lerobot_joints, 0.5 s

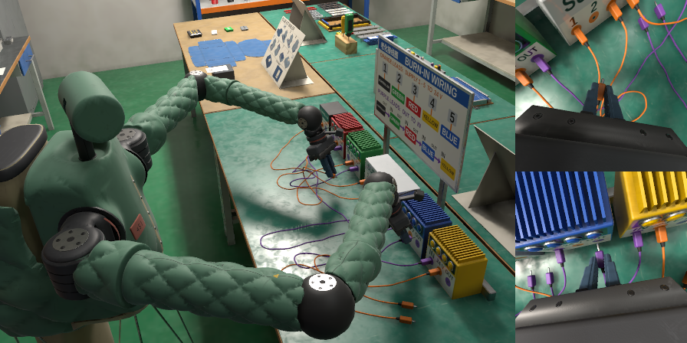R joints 93 23 -97 93 70 -71 62, 882 56 76, 41 9 -91, 23 -97 0, 13. L joints 92 77 -95 116 88 -62 3, 719 423 80, 33 -26 -91, -60 -80 1, 13. Torso joints 556. Camera 517 -1076 1024, -3 85 -52, 100 -1 -7
{"right_j1.pos": 92.6, "right_j2.pos": 23.1, "right_j3.pos": -97.0, "right_j4.pos": 93.4, "right_j5.pos": 69.6, "right_j6.pos": -70.7, "right_j7.pos": 62.0, "right_grip.pos": 12, "left_j1.pos": 91.6, "left_j2.pos": 76.6, "left_j3.pos": -95.1, "left_j4.pos": 115.9, "left_j5.pos": 87.6, "left_j6.pos": -61.7, "left_j7.pos": 2.8, "left_grip.pos": 12, "t1.pos": 556.0}

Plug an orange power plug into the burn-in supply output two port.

{"right_j1.pos": 92.7, "right_j2.pos": 23.1, "right_j3.pos": -96.9, "right_j4.pos": 93.4, "right_j5.pos": 69.7, "right_j6.pos": -70.8, "right_j7.pos": 62.0, "right_grip.pos": 0, "left_j1.pos": 92.6, "left_j2.pos": 70.5, "left_j3.pos": -96.2, "left_j4.pos": 115.7, "left_j5.pos": 75.0, "left_j6.pos": -64.9, "left_j7.pos": 34.6, "left_grip.pos": 0, "t1.pos": 554.3}
